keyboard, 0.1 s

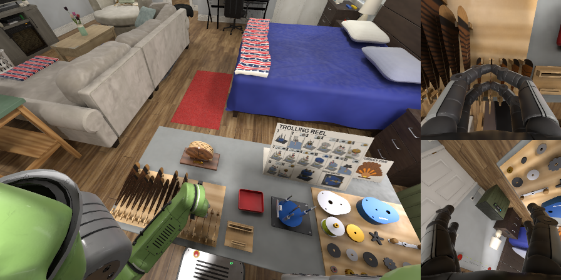R 773 541 -87, 64 77 -2, -50 44 75, 126, tips 18 -74 147, 18 74 147, -18 74 147, -18 -74 147. L -52 733 187, 2 99 11, 98 0 -21, 0, tips 19 5 145, 18 -6 146, -18 -6 145, -18 5 145. Base. Head 12 52. Camera 818, 0 79 62, 100 0 0

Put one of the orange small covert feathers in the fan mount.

L> a5 r8 w5 i1 q2
